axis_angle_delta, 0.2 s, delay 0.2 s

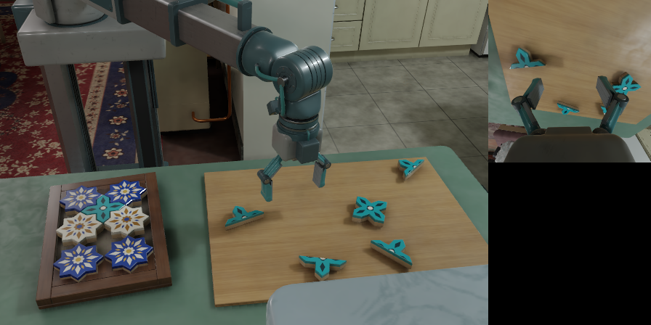R 682 441 71, 0 -1 -100, -27 96 -1, 90. Camera 1363 269 637, -80 10 -59, 13 99 0

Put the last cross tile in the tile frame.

position: 1.4 11.2 -0.5; rotation: 0.15 -0.02 0.99 3.3
